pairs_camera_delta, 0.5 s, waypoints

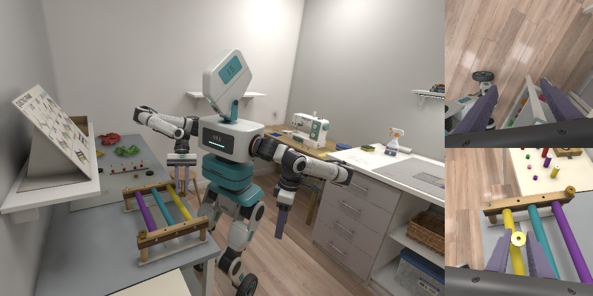R -173 189 959, 5 96 -29, -98 -1 -19, 27. L 211 285 808, -7 93 35, -41 29 -86, 80. Base. Camera 709, 7 -93 -35

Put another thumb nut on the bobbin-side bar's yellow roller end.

R: position x=+81 y=+37 z=-31 rotation rx=-1.6 ry=-4.4 rz=-2.4 grip=-10 | L: position x=+0 y=+0 z=+0 rotation rx=+0.1 ry=+0.0 rz=+0.1 | base forward=+0 left=+0 turn_left=+0.0
